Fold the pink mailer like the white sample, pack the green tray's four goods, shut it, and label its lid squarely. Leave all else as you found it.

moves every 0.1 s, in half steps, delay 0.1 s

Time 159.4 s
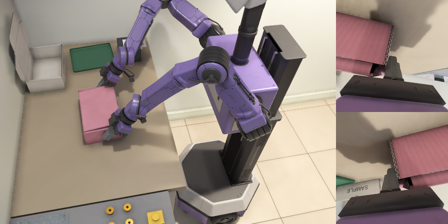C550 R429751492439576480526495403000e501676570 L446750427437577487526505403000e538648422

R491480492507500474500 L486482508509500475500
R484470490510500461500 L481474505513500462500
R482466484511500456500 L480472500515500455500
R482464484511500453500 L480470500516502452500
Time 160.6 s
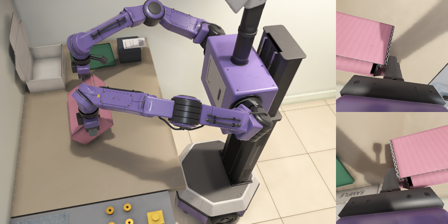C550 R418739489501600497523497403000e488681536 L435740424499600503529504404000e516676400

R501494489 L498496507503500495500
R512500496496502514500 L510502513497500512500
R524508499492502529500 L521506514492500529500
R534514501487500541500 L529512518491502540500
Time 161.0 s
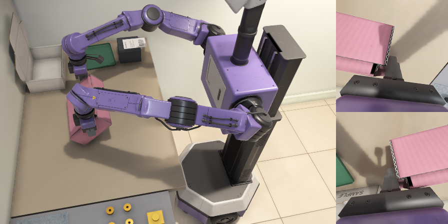C550 R418740490497600497522498403000e489680539 L435740424495600502530503405000e517673399

R538516500486500544500 L534516517490502546500e561418462
R536520500485498545500e538468597 L531520516490502546500e558428480
R532522498486500547500e537478583 L530522515490502546500e554432501
R530524499486500547500 L528524516490502546500e548434528
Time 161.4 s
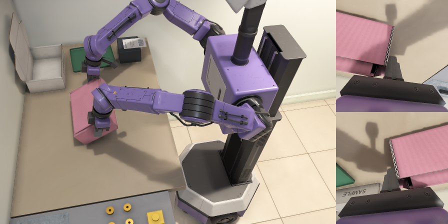C550 R423744491471595490523497403000e495673556 L440744426469595495528504404000e527660395

R529524498486500544500 L526526517490502546500e544436559
R527526499487498541500 L524526517489502544500e540442596
R525526496488498540500 L521524514491502540500
R519522495489498531500 L516520513493502533500
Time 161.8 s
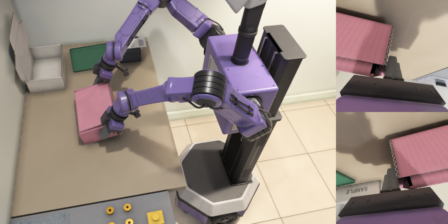C550 R427749492445582483525496403000e500671565 L444749427443581488526505404000e534650408

R515514496491500525500 L513514507496500524500e529484627
R506502508 L513504494e520492564
R500490526497504505500 L515488480500500503500e514488486
R498466555497518490500 L524452476502500493500e524476395
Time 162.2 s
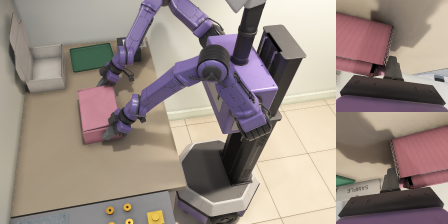C550 R428750493439577480525495403000e502672569 L446749426437577487526505404000e539647423

R503446582495536474510 L534414486505498483500e538474345
R516436594492550463508 L528396519505498483500e537482369
R529442592491556459510 L509400554503500488500
R538452587491558459500 L485430591
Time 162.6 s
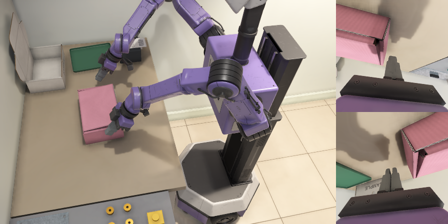C550 R430740507449585490500489401007e509668575 L450735427443581488527505404000e544644403

R542458582492560458511 L471464612
R545460579492560458500 L470504608
R547460575492558458507e526480507 L477528587e460524562
R548458574492558458500e525484509 L487542554
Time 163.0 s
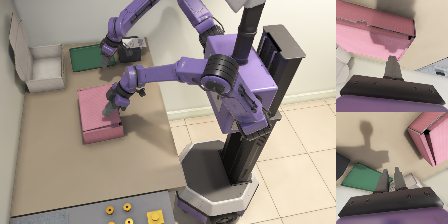C550 R438733523472596500460488409025e515664577 L445733446444582488527505404000e539646413

R547458572491558456507e523486507 L494546528
R547458572491558456500e522484503 L497540510
R545460567492556461500e518484501 L500532503
R533470548495540471500 L500520500
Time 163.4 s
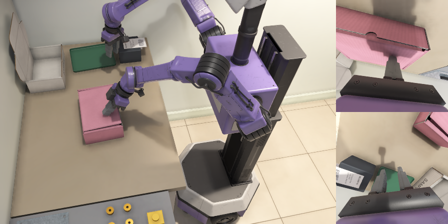C550 R445727533493600500434495425032e519662578 L444739448444582488527505404000e536649417

hold
hold
hold
hold
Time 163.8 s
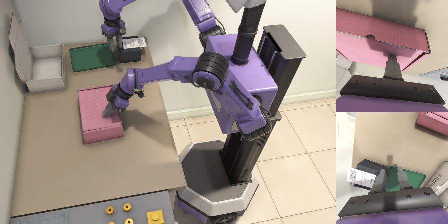C550 R447725536500600500427499432032e520661578 L444740448443582488527505404000e535649418

Re503486488
Re511464469
R500500500e516444446
Re520436431
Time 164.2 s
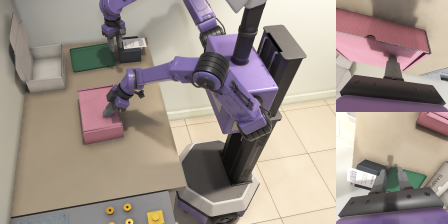C550 R447725536500600500427500432032e521656574 L444740448443582488527505404000e535649418

Re519436421
Re517442415
Re515448412
Re511456407
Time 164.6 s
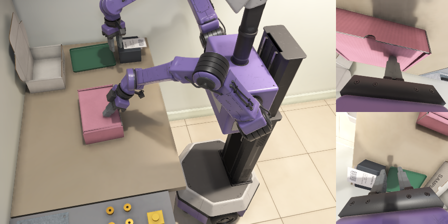C550 R447725536500600500427500432032e524646560 L444740448443582489527505404000e535649418

Re508468417
hold
hold
hold
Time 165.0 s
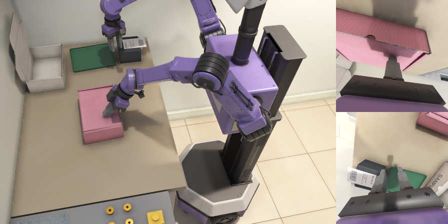C550 R447725536500600500427500432032e525642550 L444740448443582489527505404000e535649418

hold
hold
R510508545495508509500 L502462496502500499510
R523518587488514517500e551490549 L506428488500500497521
R532520605483516521500e559474494 L513420474502500496500
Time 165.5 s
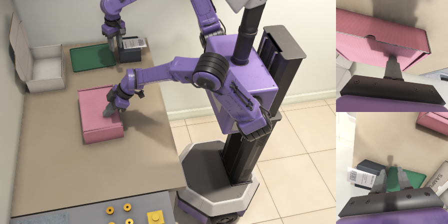C550 R448726542496600497425495434032e529641554 L444735447444582489527505404021e537648415

R533516591483514521500e544468440 L523444464502500493500
R527510573486514521500e529470411 L526470452504500492500
R527508563486516524500e521480420 L526480439505500491520
R546514568481522530500e522484419 L534480427506502488500
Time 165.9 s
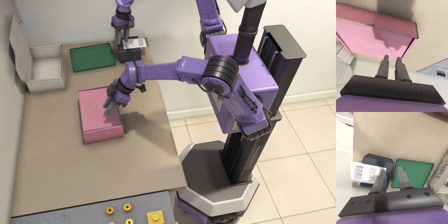C550 R453729556483598488421479442032e535637544 L448727440447585491527506404041e542645405

R569514575473528539500e524488420 L544476417504502486519
R589512570467534549500e524492430 L551476404506502485500
R595508560464536554500e521494455 L554476394508500484520
R599506552465538556500e516496485 L554478391508500481500
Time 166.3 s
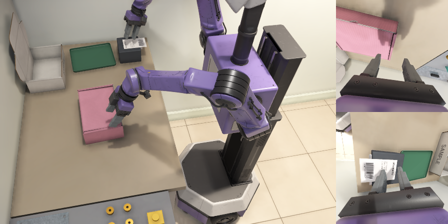C550 R465731567461589478420455460032e539635532 L455724428453588494526507404074e550645389

R594504551467538554500e510496513 L552478398508500481500
R567502536477528539500e505498519 L537484430
L520492464
hold
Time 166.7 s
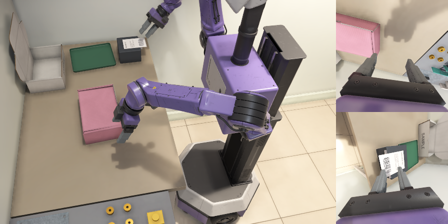C550 R480731574432569474432428486032e541634534 L464720412461592498527509404080e557648377

R498502501
hold
hold
hold
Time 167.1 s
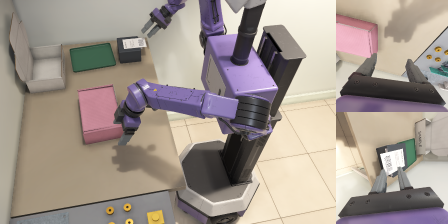C550 R479732575432569474432428486032e541635534 L463720412462592498527509404080e557648377

R492532496500500500504e462510510
R484560492e427522517
R470568491e409530513
R463546491e422530498
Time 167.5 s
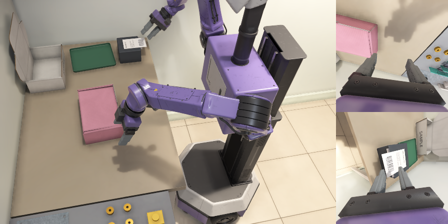C550 R478737574432569474432428486036e532637536 L464720412462592498527509404080e557647377

R472510494e450522476
R489484496500500500483e472514461
R502474499e487508461
R503478500500500500475e491506469
